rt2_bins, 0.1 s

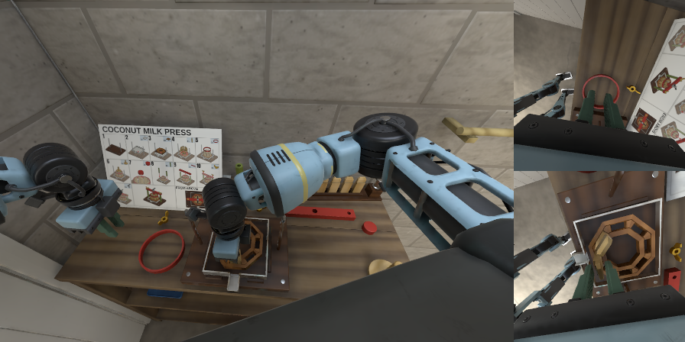R 363 -23 118, 0 0 -100, 94 -35 0, 22. L 478 252 171, -1 2 -100, 94 -35 -2, 18. Base. Head -16 45. Camera 145 -22 618, 68 -19 -71, -27 -96 0

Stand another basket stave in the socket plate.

0 128 128 133 128 128 128 205 128 128 128 128 128 128 214 128 128 128 128 128
